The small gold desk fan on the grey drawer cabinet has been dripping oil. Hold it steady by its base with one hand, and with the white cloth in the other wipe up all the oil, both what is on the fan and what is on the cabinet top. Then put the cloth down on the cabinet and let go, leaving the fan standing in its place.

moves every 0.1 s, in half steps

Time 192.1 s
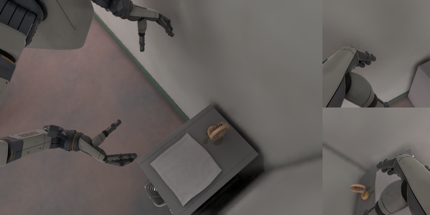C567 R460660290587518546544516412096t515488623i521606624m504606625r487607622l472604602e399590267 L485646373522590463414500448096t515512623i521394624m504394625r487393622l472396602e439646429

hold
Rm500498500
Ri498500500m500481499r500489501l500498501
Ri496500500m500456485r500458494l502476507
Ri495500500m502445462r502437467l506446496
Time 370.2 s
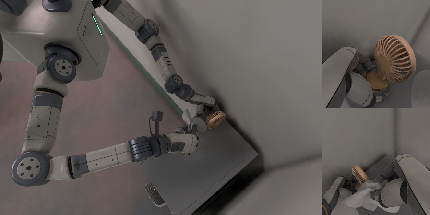C567 R513674303527571565593500462000t511537625i516555626m506545563r489543556l478542551e412629264 L536711319524563426403507475021t517478624i515428625m506455563r490457556l478459551e472674410

hold
hold
hold
hold
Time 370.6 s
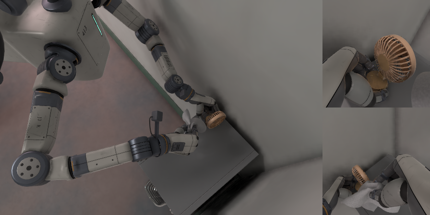C567 R513674303527571565593500462000t511537625i516555626m506545563r489543556l478542551e412629264 L536711319524563426403507475021t517478624i515428625m506455563r490457556l478459551e472674410

hold
hold
hold
hold
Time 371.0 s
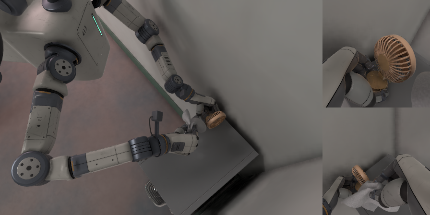C567 R513674303527571565593500462000t511537625i516555626m506545563r489543556l478542551e412629264 L536711319524563426403507475021t517478624i515428625m506455563r490457556l478459551e472674410

hold
hold
hold
R503482501500504500500
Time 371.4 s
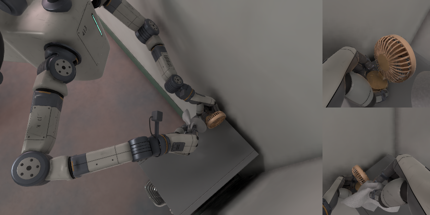C567 R513674303527571565593500462000t511537625i516555626m506545563r489543556l478542551e412629264 L536711319524563426403507475021t517478624i515428625m506455563r490457556l478459551e472674410

R506464503500508500500
R511450507499510498500
R516446512500508500500
R521450516500504500500
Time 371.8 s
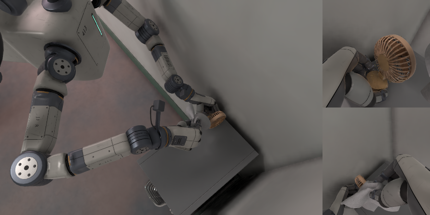C567 R515663304531571563590500456000t511538625i516555626m506545563r489543556l478542551e413628264 L536711319524563426403507475021t517478624i515428625m506455563r490457556l478459551e472674410

R522458517
R520468514
R517476509
hold
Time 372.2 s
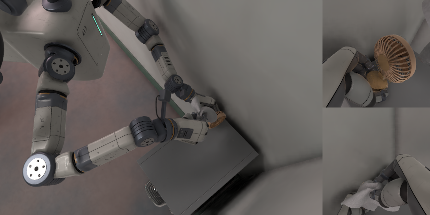C567 R519657307531571563590500456000t511538625i516555626m506545563r489543556l478542551e418632264 L536711319524563426403507475021t517478624i515428625m506455563r490457556l478459551e472674410

R503496501
hold
hold
hold
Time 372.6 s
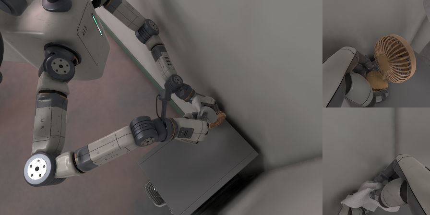C567 R519656307532571563590500456000t511538625i516555626m506545563r489543556l478542551e418632264 L536711319524563426403507475021t517478624i515428625m506455563r490457556l478459551e472674410

hold
hold
hold
R500500500
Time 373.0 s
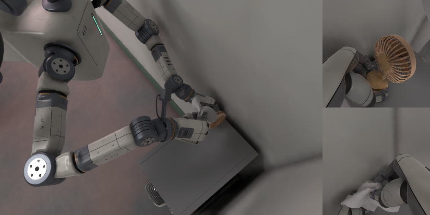C567 R519656307532571563590500456000t511538625i516555626m506545563r489543556l478542551e418632264 L536711319524563426403507475021t517478624i515428625m506455563r490457556l478459551e472674410

hold
hold
hold
hold
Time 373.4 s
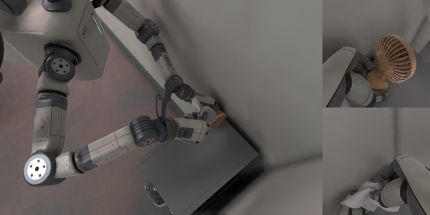C567 R519656307532571563590500456000t511538625i516555626m506545563r489543556l478542551e418632264 L536711319524563426403507475021t517478624i515428625m506455563r490457556l478459551e472674410

hold
hold
hold
hold
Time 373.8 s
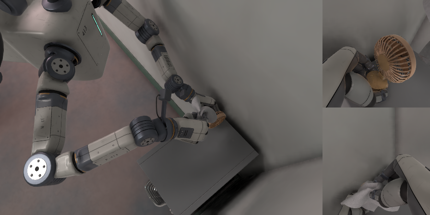C567 R519656307532571563590500456000t511538625i516555626m506545563r489543556l478542551e418632264 L536711319524563426403507475021t517478624i515428625m506455563r490457556l478459551e472674410

hold
hold
hold
hold
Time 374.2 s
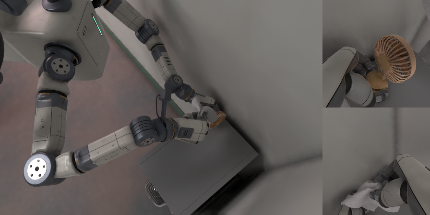C567 R519656307532571563590500456000t511538625i516555626m506545563r489543556l478542551e418632264 L536711319524563426403507475021t517478624i515428625m506455563r490457556l478459551e472674410

hold
R507506500
R514510501
R519514501
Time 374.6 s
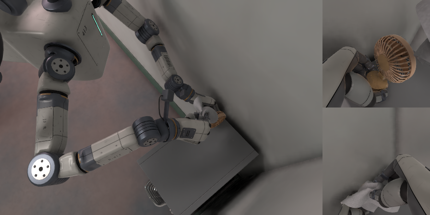C567 R521657307532571563590500456000t511538625i516555626m506545563r489543556l478542551e420634265 L536711319524563426403507475021t517478624i515428625m506455563r490457556l478459551e472674410

R522516501e521512504
R521516500e518510503
R517512502e515508503
R514510501
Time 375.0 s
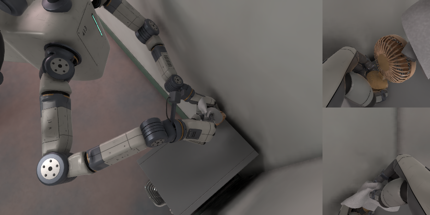C567 R525661307531571563590500456000t511538625i516555626m506545563r489543556l478542551e424636265 L536711319524563426403507475021t517478624i515428625m506455563r490457556l478459551e472674410

R512506500
R506504499500502500500
hold
hold
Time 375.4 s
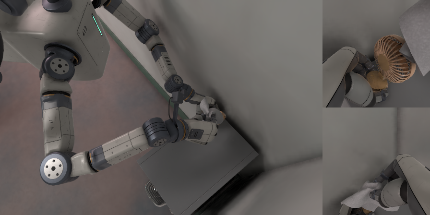C567 R527661307532571563589500455000t511538625i516555626m506545563r489543556l478542551e425637266 L536711319524563426403507475021t517478624i515428625m506455563r490457556l478459551e472674410

hold
hold
hold
hold
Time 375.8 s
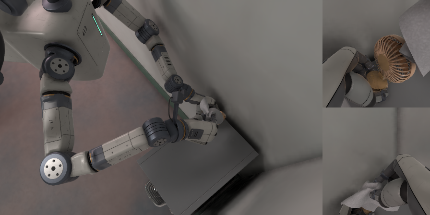C567 R527661307532571563589500455000t511538625i516555626m506545563r489543556l478542551e425637266 L536711319524563426403507475021t517478624i515428625m506455563r490457556l478459551e472674410

hold
R503504501
R505506504
R507510508501498502500
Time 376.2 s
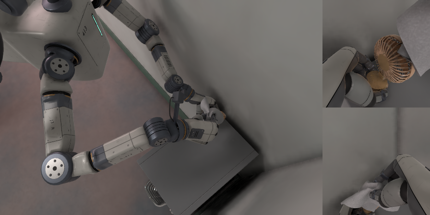C567 R527662308532571563589500455000t511538625i516555626m506545563r489543556l478542551e426637266 L536711319524563426403507475021t517478624i515428625m506455563r490457556l478459551e472674410

R508510509
R511506507
R514502508
R513502506
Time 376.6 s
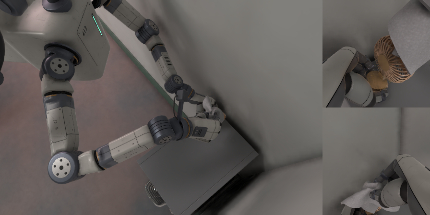C567 R529663310531571564590500456000t511537625i516555626m506545563r489543556l478542551e429639267 L536711319524563426403507475021t517478624i515428625m506455563r490457556l478459551e472674410

R510500506
R507500505
R506500503
hold
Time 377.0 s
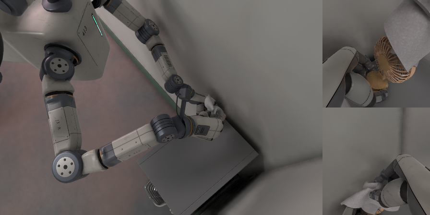C567 R531663311531571564590500456000t511538625i516555626m506545563r489543556l478542551e431640268 L536711319524563426403507475021t517478624i515428625m506455563r490457556l478459551e472674410

hold
hold
hold
hold
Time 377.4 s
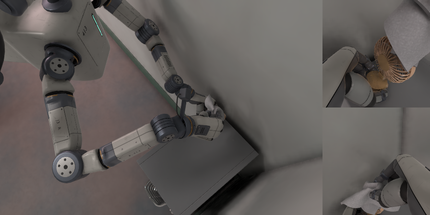C567 R531663311531571564590500456000t511537625i516555626m506545563r489543556l478542551e431640268 L536711319524563426403507475021t517478624i515428625m506455563r490457556l478459551e472674410

hold
R501502506
R500504512
R500504516
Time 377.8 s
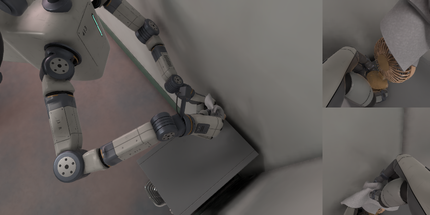C567 R531664312531571564590500456000t511537625i516555626m506545563r490543556l478542551e431641268 L536711319524563426403507475021t517478624i515428625m506455563r490457556l478459551e472674410

R502506520499500498500
R507508519
R511512515
R516512507
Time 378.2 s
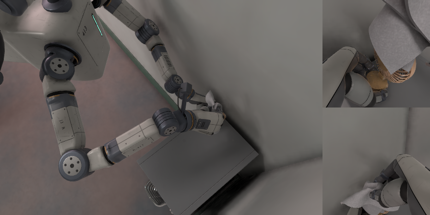C567 R533666316532571563590500456000t511538625i516555626m506545563r489543556l478542551e433643269 L536711319524563426403507475021t517478624i515428625m506455563r490457556l478459551e472674410

R516512504
R514510496
R508508486
R498504485
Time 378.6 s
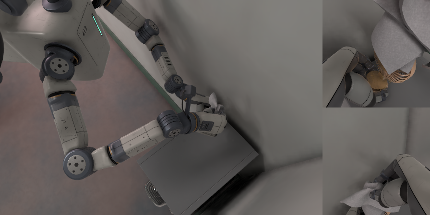C567 R535668315532571563590500456000t511538625i516555626m506545563r489543556l478542551e435644270 L536711319524563426403507475021t517478624i515428625m506455563r490457556l478459551e472674410

R489500485
R485498490
R485498490
R489500493
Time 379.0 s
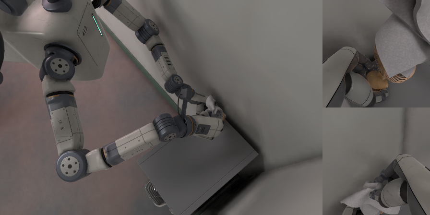C567 R533668313532571563590500456000t511538625i516555626m506545563r489543556l478542551e432643268 L536711319524563426403507475021t517478624i515428625m506455563r490457556l478459551e472674410

R493500495
hold
R499500498
hold
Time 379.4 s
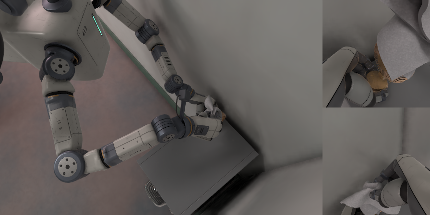C567 R531667312532571563590500456000t511538625i516555626m506545563r489543556l478542551e431642268 L536711319524563426403507475021t517478624i515428625m506455563r490457556l478459551e472674410

hold
hold
hold
hold
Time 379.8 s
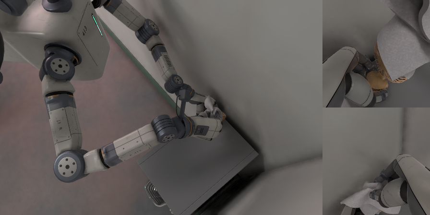C567 R531668312532571563590500456000t511538625i516555626m506545563r489543556l478542551e431642268 L536711319524563426403507475021t517478624i515428625m506455563r490457556l478459551e472674410

hold
R498498508496500498500
R494496517490500494500
R493496527483500491500
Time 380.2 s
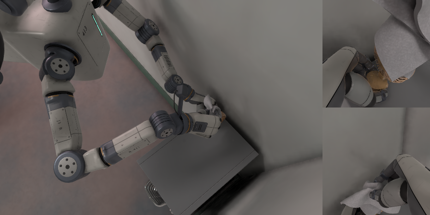C567 R531667314534573559589494456000t511538625i516555626m506545563r489543556l478542551e430642268 L536711319524563426403507475021t517478624i515428625m506455563r490457556l478459551e472674410

R493498532480500489500
R500504532480498489500
R507508528481498490500
R510510524481496490500
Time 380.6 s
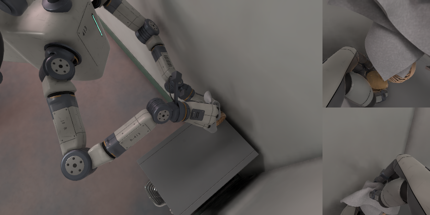C567 R531668320539578548589481458000t511538625i516555626m506545563r489543556l478542551e433645270 L536711319524563426403507475021t517478624i515428625m506455563r490457556l478459551e472674410

R510510522483496491500i509458474
R508510518487498494500
R505506513493498495500
R501502506495498496500
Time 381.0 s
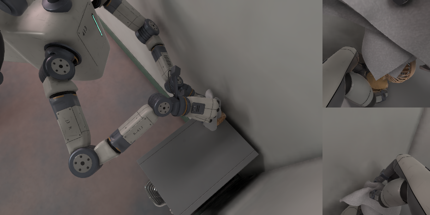C567 R533670323542580542589474462000t512538625i516555626m506545563r490543556l478542551e436648272 L536711319524563426403507475021t517478624i515428625m506455563r490457556l478459551e472674410

hold
hold
hold
hold
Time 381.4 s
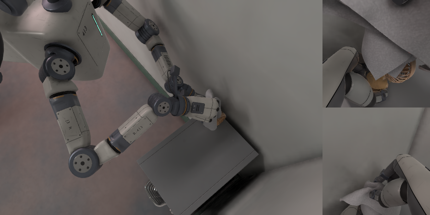C567 R533670324543580542588472463000t512538625i516555626m506545563r489543556l478542551e436648272 L536711319524563426403507475021t517478624i515428625m506455563r490457556l478459551e472674410

hold
hold
hold
hold
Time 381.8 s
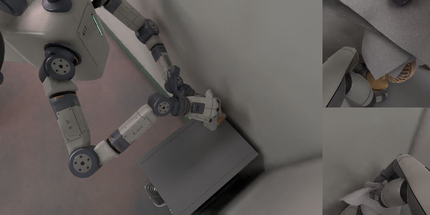C567 R533670324543580542588472462000t512538625i516555626m506545563r489543556l478542551e436648272 L536711319524563426403507475021t517478624i515428625m506455563r490457556l478459551e472674410

hold
hold
hold
R507502505
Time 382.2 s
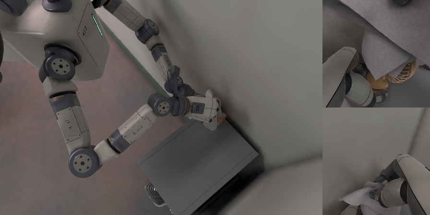C567 R533670324543580542588472462000t512538625i516555626m506545563r489543556l478542551e436648272 L536711319524563426403507475021t517478624i515428625m506455563r490457556l478459551e472674410

R512502509
R516502516498500501500
R517502518
R516508516
